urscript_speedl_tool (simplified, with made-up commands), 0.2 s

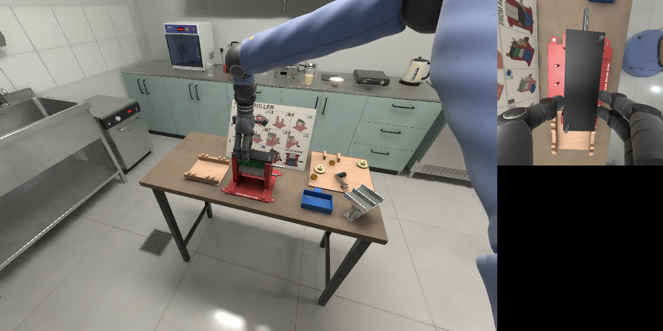R -11 475 673, 1 100 0, -28 0 -96, 55, tips 0 -39 177, 15 39 178, -15 39 178. Base. Head 2 39. Camera 648, 0 63 77, 100 0 0

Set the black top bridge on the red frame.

speedl(in_tool([0.002, -0.001, -0.006, 0.00, 0.00, 0.00]), a=5)
rq_move(153)
set_thumb([0.000, -0.017, 0.001])
set_index([0.000, 0.016, 0.000])
set_middle([0.000, 0.017, 0.000])
set_base([0.000, 0.000, 0.00])
set_head([0.00, 0.00])
